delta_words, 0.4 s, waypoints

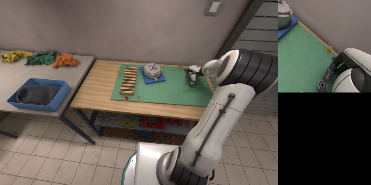R 415 674 661, 1 100 5, -1 -5 100, 9, tips 25 44 155, 25 85 157, 9 64 89, -14 61 79, -31 59 72. Base. Head 5 52. Camera 1466, 0 78 62, 100 0 0

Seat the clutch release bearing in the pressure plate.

R left 44 up 112 away 15 ccw 2 close 9t501507497i501493497m500499500r500500500l501500501 B500500500
